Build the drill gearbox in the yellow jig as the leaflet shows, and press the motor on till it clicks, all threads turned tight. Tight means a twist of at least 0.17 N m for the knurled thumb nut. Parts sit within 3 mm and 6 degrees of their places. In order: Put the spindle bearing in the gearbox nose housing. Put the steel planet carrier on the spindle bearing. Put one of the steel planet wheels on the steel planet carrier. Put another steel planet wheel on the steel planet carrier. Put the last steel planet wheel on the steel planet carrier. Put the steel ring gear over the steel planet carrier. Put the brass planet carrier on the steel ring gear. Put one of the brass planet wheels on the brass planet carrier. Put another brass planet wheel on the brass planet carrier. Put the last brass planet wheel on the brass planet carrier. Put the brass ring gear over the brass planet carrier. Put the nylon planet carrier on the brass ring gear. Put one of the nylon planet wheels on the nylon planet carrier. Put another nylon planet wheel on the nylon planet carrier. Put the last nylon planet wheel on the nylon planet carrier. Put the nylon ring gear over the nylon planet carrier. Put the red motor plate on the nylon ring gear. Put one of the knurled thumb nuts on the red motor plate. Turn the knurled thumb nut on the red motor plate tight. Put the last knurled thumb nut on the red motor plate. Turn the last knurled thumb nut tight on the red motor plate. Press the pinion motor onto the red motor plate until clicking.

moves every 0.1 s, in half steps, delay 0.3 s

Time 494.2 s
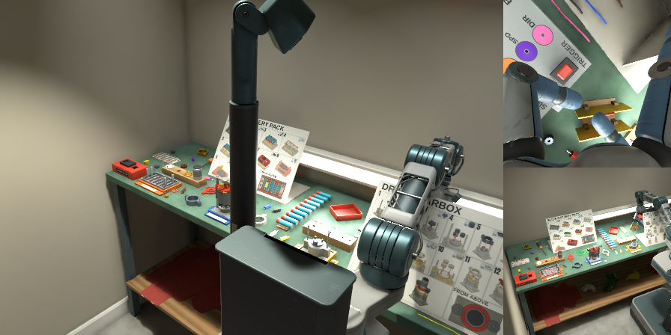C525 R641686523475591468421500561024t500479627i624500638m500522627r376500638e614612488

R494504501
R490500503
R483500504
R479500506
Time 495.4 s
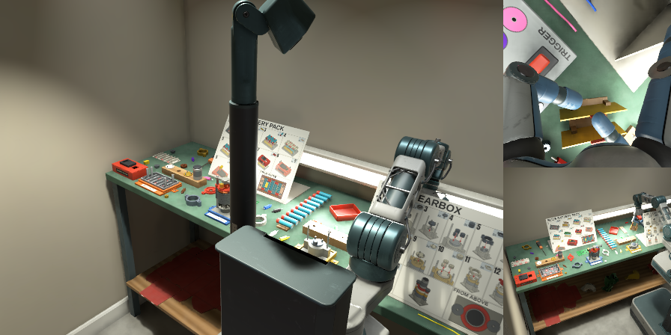C525 R632691525475591468421500561024t500479627i624500638m500522627r376500638e607607492

R506496499
R508488497
R506482497
R504478498
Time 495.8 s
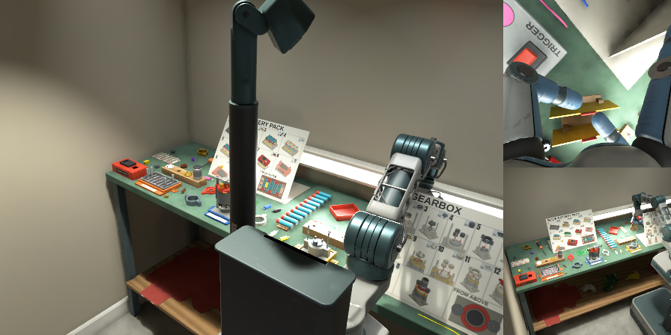C525 R629690526475591468421500561024t500479627i624500638m500522627r376500638e605606492

R504472498
R504468500
R502476498
hold
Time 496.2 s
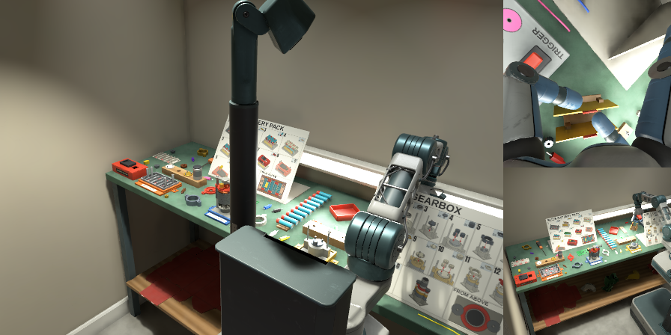C525 R631687525475591468421500561024t500479627i624500638m500522627r376500638e606605491

hold
hold
R511500491500512496500
R517500486503524490500
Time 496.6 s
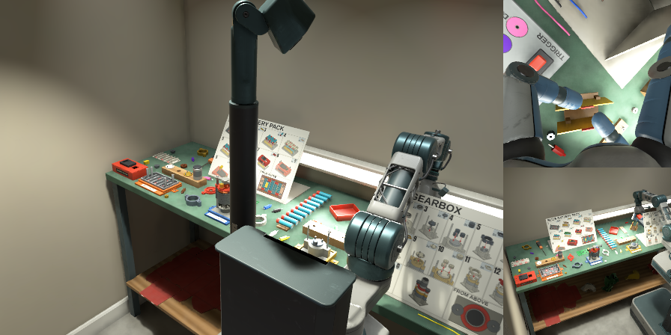C525 R631682525475591468421500561024t500479627i624500638m500522627r376500638e605604491

R508504499512538485500e484468478
R490508523522548482500e468460477
R471512553524562480500e461466484
R458516578524576482500e458478500
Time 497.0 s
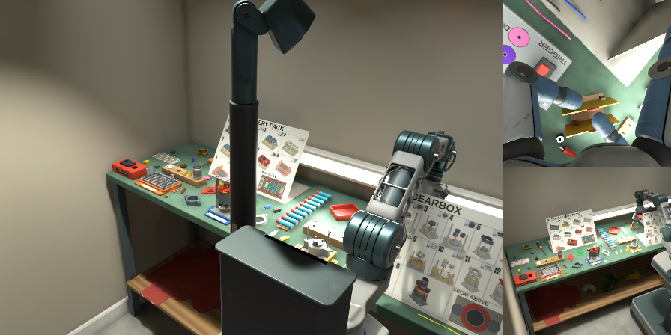C525 R634683524476593472429502570024t500479627i624500638m500522627r376500638e605603489

R455520592515582489500
R455520594507580495500
R464520585500570498500
R473516570496560502500
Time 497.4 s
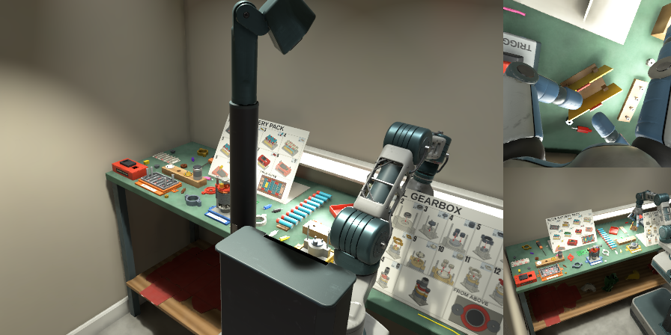C525 R627686537482598498469496595024t500479627i624500638m500522627r376500638e598596486

R481512554494548503500
R486510541496534502500
R492506523498520500500
hold
